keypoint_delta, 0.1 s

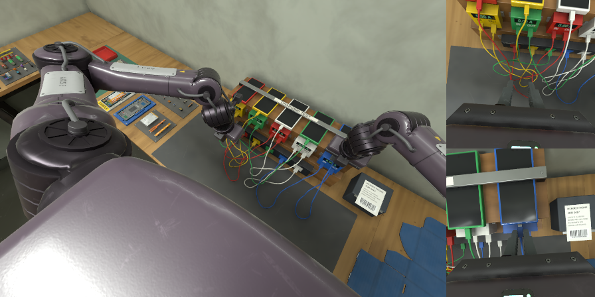R 398 589 313, 21 95 25, 77 0 -64, 11. L 32 570 397, 23 93 28, 78 0 -63, 28. Base. Camera 1584, 0 85 52, 100 0 0

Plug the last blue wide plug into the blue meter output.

R504500505510499495493499509 L500500500 B500500500
